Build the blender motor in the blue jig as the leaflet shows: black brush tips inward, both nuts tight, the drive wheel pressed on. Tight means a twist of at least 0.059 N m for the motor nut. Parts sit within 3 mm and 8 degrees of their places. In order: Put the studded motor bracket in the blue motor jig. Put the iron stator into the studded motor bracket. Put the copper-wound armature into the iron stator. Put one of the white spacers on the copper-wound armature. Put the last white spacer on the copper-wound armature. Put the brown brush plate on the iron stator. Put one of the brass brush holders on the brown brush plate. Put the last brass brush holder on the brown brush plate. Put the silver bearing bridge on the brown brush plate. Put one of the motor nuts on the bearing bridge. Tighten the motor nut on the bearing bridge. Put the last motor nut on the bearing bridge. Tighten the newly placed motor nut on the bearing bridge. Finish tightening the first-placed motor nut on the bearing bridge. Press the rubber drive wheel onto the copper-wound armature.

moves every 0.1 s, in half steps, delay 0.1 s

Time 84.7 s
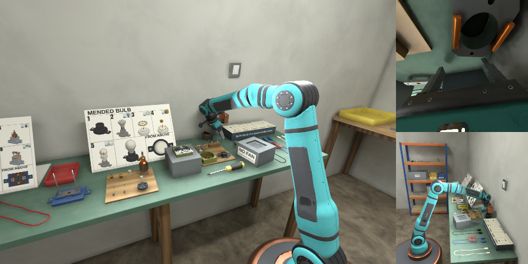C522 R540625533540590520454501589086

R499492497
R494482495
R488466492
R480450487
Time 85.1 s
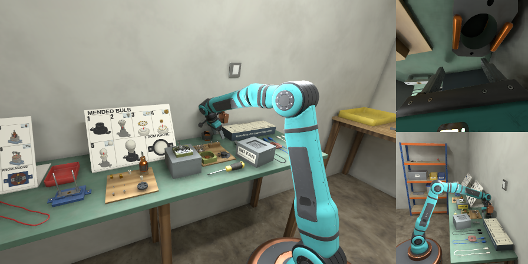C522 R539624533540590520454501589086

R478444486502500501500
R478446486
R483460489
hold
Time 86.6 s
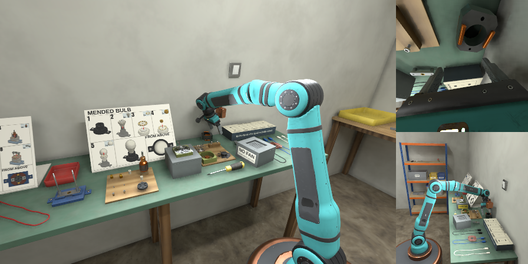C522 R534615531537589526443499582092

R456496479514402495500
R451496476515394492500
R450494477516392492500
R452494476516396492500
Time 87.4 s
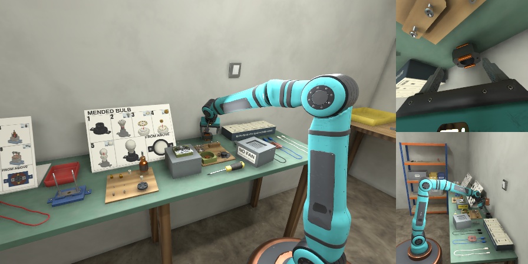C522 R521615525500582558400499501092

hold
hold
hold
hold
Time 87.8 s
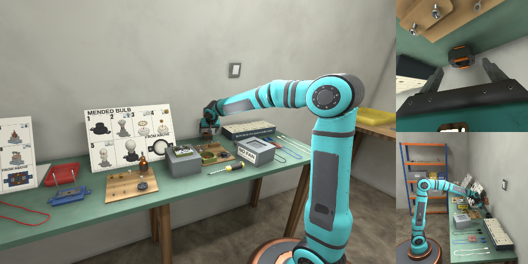C522 R519615524493580560401500488092

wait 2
R501508506
R500518514
R499536528
R496548536
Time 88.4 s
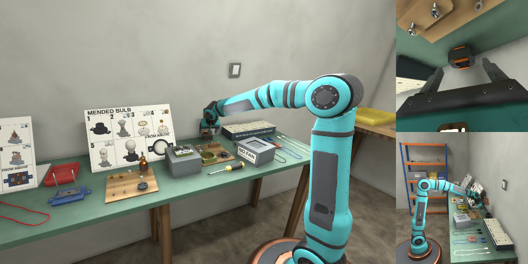C522 R519616525493580560401500488092

R496550538
R496544532
R499528522
hold
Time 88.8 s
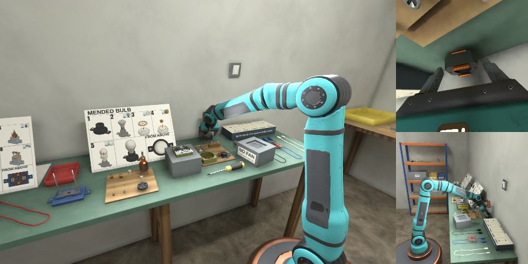C522 R519624531493580560401500488092

hold
R500500500500500500460
R500498498500500500460
R500498498500500500460
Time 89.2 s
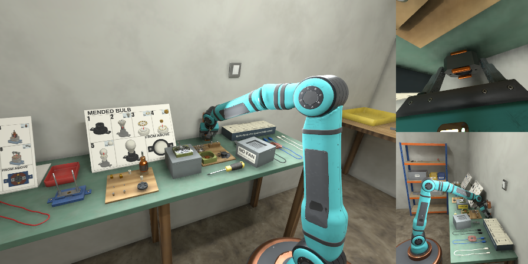C522 R519625532493580560401500488072

R500498498500500500490
R500498498500500500490
R500498498500500500490
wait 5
R500480498
R499458494
R492424479496498503500
R485392458491496507500
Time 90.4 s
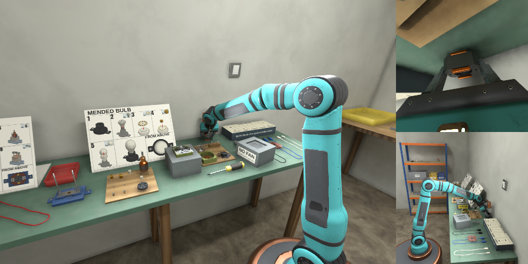C522 R519624532493580559401500488072

R476362433485496510500
R466346415480496512500
R458338402476494513500
R450338392474494515500
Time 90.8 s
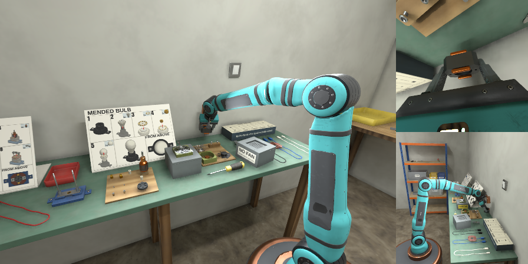C522 R515605523489584553401495487072

R435350384476492515500
R419366375478492515500
R400394368480490511500
R384422363484488510500
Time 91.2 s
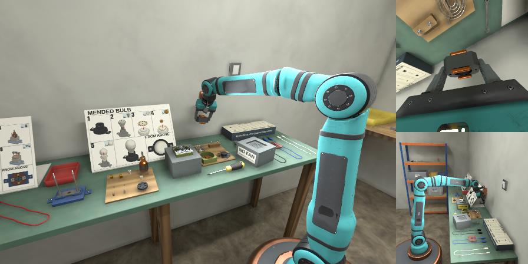C522 R507586509482589543402487485072

R371454361487488508500
R362478362491488507500
R357494363493488507500
R354506364495488505500
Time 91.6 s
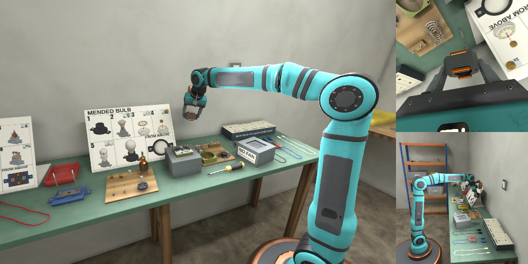C522 R487577487476591534404482480072

R353510364497488505500
R352512365497486505500
R354512365497486505500
R355510367496486507500
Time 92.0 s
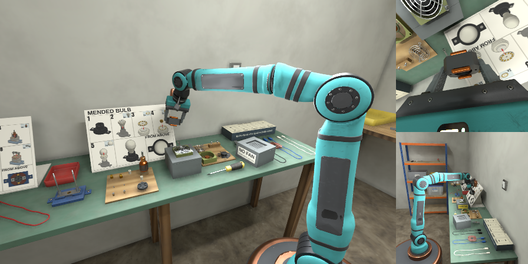C522 R468579470472591531405480475072

R355512366496488507500
R354512366496488507500
R354510366496488505500
R353512365496488505500
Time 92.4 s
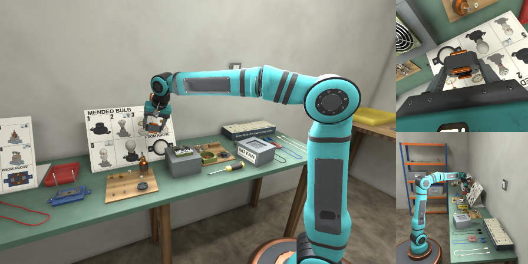C522 R447581450468591527408477470072

R354510367498488506500
R355512366497488508500
R355510368497488507500
R355510367497488507500
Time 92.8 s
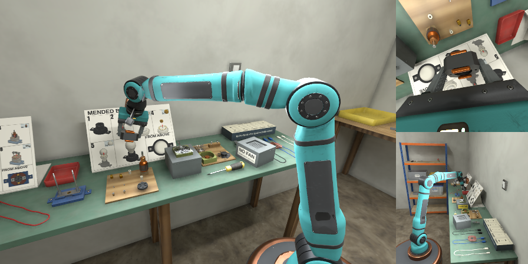C522 R422584429464590524410474464072

R355512369500488506500
R356514368506490502500
R362518372522496495500
R369524379539504487500
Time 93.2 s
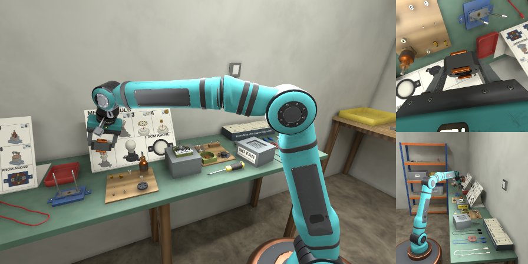C522 R403586412461590521413472459072

R384526391556510480500
R403526408562514479500
R432530434550512484500
R458534458534510489500
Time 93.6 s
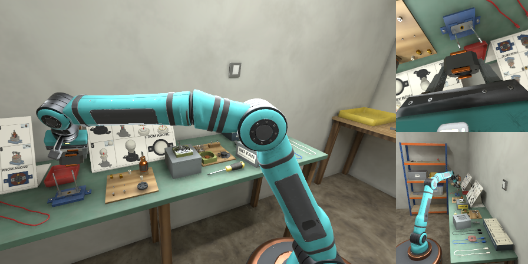C522 R385590395470586542410489457072

R481526478
R495514491
hold
R503498499502500501500
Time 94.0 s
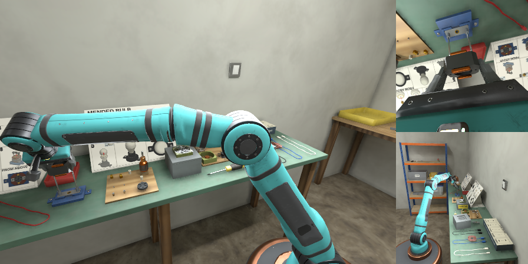C522 R379595390476580555408500461072

hold
hold
hold
R503492499
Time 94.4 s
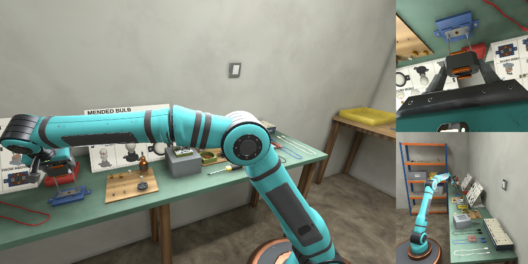C522 R379596390476580555408500460072

hold
hold
hold
hold
R506492501
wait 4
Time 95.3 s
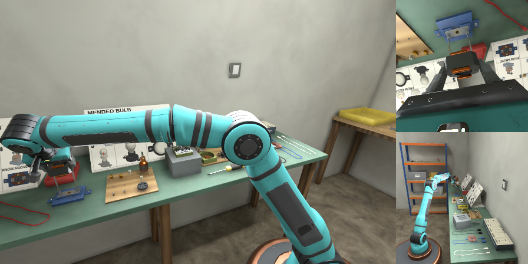C522 R379596390476580555408500460072

hold
R503494503502500501500
R502494505
R501496507
R501498503502500501500
R502500501
R503502499
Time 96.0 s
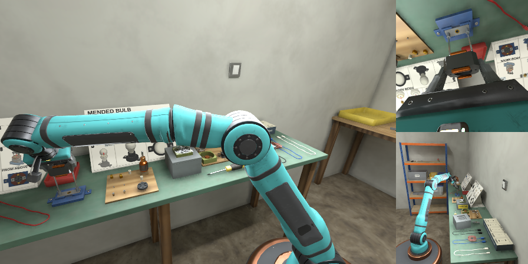C522 R379596391476579556408500461072

R503502499
R503502499
R503502499
R504502500
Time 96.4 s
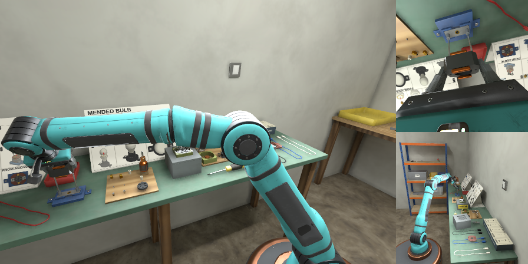C522 R379597391476579556408500460072

R504504500
R504504500
hold
hold
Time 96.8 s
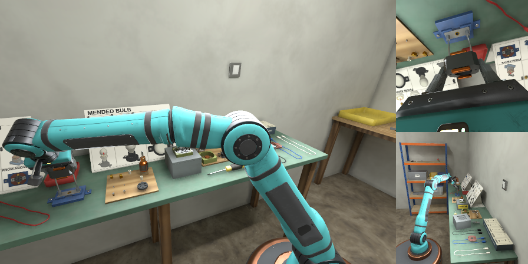C522 R379599391476579556408500460072

hold
hold
R503502499
R503514499
R502530501
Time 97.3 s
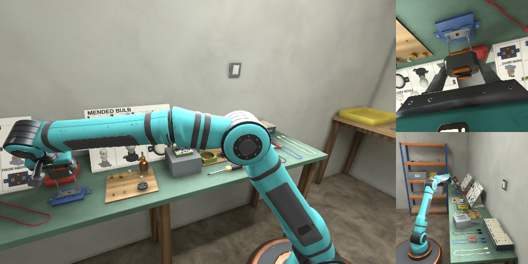C522 R379600391476579556408500460072

R502542501
R502550501
R504554500
R504554500
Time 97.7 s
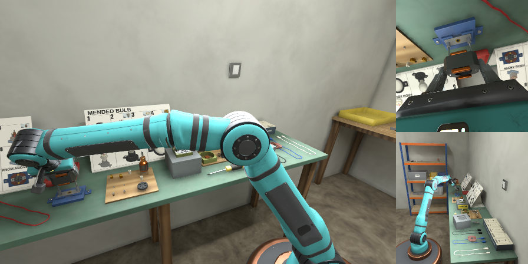C522 R379608391476579556408500461072

R505554498
R503548499
R503538499
R503522499
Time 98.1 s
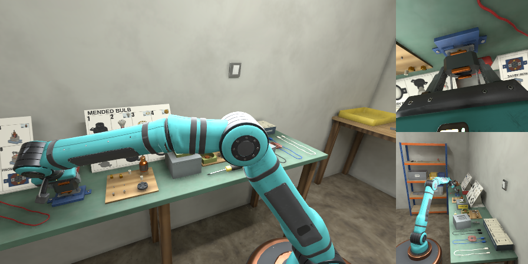C522 R379616391476579556408500460072

hold
hold
hold
R502500501500500500514
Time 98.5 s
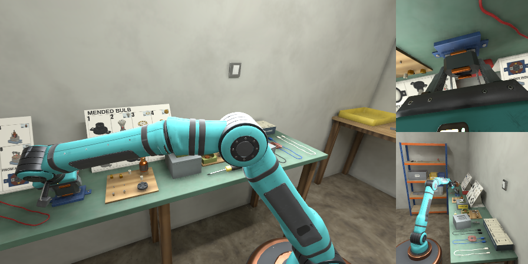C522 R379618391476579556408500460072

R502500501500500500510
hold
hold
hold
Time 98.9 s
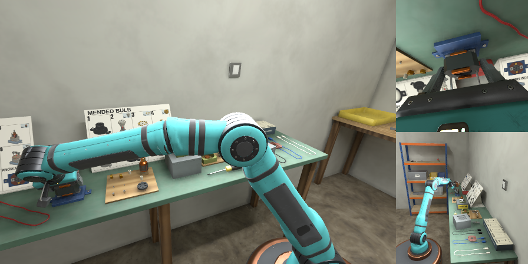C522 R379618391476579556408500460082

hold
R503478499
R503458499
R503428499
R504406500
R506392502497498501500
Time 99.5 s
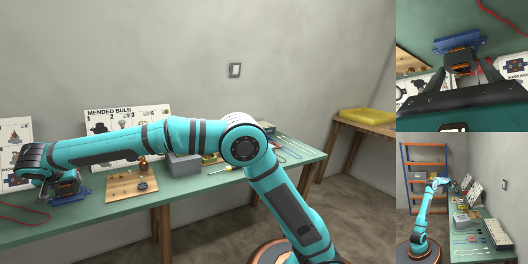C522 R379613391476579556408500460082

R513390506493496501500
R535400515481486503500
R561416525467472505460
R592432539455456508460
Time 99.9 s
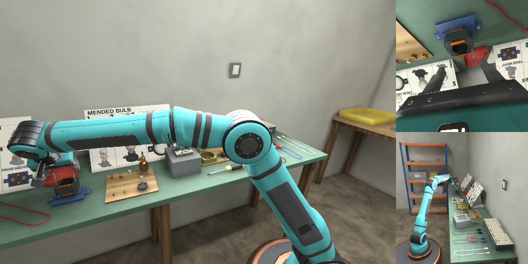C522 R381598392474582552409498458082

R617442551451446509460
R638454564462438506473
R654464574480434501500
R664474585499432494500
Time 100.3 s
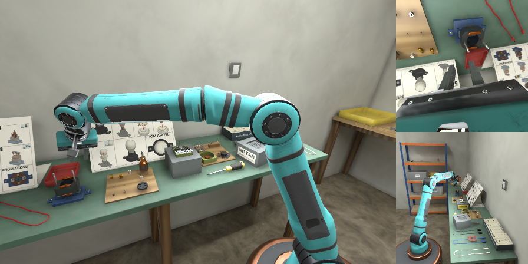C522 R395590398463589527421485440032

R670482589514432491500
R673490593520438489500
R671500593523446490500
R662512588519460492500
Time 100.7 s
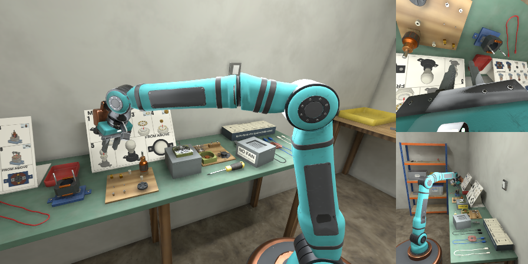C522 R422588413458590515449490415032

R647520581515472494500
R620522564512484497500
R592518549
R558512530
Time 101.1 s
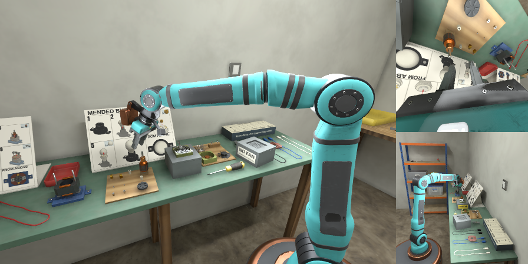C522 R441590424458590515462498408032

R533506517502498499500
hold
hold
hold
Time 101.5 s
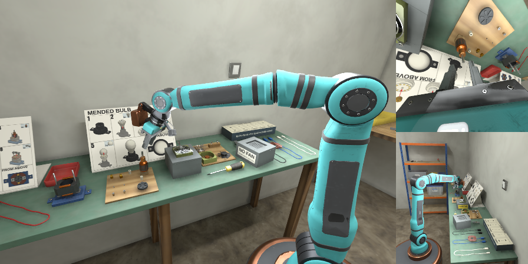C522 R448592427458589516464500407032

R502496499
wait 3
R496504501
R488514503
R478528504
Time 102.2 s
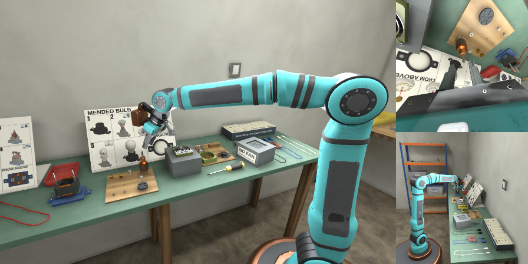C522 R448592428458590516464500407032

R469540508
R467548509503498501500
R468552511
R476548509
